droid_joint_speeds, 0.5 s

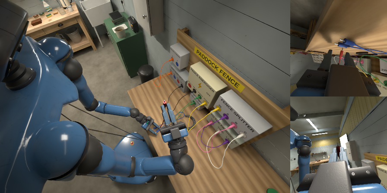R joints 27 4 130 123 -80 -44, 394 -170 564, 15 85 50, 98 -17 0, 11. L joints -34 -18 99 34 -35 132, 368 -65 43, 43 -68 -59, 86 50 6, 42. Torso joints 803. Base. Camera 280 -389 1024, 12 55 -83, 90 -42 -15

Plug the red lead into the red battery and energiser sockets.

[0.00, 0.00, 0.01, 0.00, 0.00, 0.00, 1.00, -0.13, 0.27, -0.23, -0.36, 0.06, 0.26, 0.55, 0.000, 0.000, 0.000, 0.000]
